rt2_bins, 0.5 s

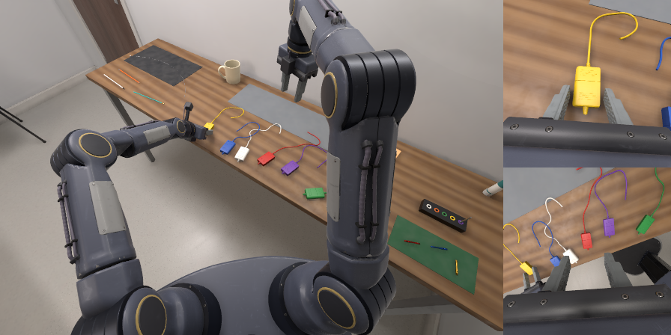R 578 -218 298, 0 2 -100, -90 -44 -1, 50. L 746 82 18, 60 -40 -69, -55 -83 0, 50. Camera 45 -11 709, 56 -9 -82, -16 -99 0

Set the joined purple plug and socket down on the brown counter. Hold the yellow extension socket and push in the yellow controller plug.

0 128 128 128 128 128 128 94 118 150 169 128 128 128 93
